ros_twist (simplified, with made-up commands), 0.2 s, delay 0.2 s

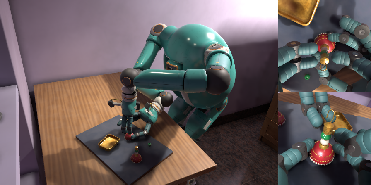R 541 249 37, 91 24 -33, 32 -92 22, 46, tips 0 -24 146, 12 57 147, -12 20 147. L 548 247 59, 1 0 -100, -59 -81 -1, 18, tips 0 18 129, 12 -17 131, -12 -17 131. Base. Camera 902 924 663, -44 -75 -49, -87 49 4

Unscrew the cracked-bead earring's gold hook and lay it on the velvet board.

right_twist: {linear: {x: 0.000, y: 0.000, z: 0.000}, angular: {x: 0.00, y: 0.00, z: 0.00}}
right_gripper: {position: 0.049}
right_thumb: {thumb_x: 0.000, thumb_y: -0.005, thumb_z: -0.001}
right_index: {index_x: 0.000, index_y: 0.000, index_z: 0.000}
right_middle: {middle_x: 0.000, middle_y: 0.000, middle_z: 0.000}
left_twist: {linear: {x: -0.010, y: -0.003, z: -0.001}, angular: {x: 0.01, y: 0.00, z: -1.94}}
left_gripper: {position: 0.018}
left_thumb: {thumb_x: 0.000, thumb_y: 0.000, thumb_z: 0.000}
left_index: {index_x: 0.000, index_y: 0.000, index_z: 0.000}
left_middle: {middle_x: 0.000, middle_y: 0.000, middle_z: 0.000}
cmd_vel: {linear: {x: 0.000, y: 0.000}, angular: {z: 0.00}}
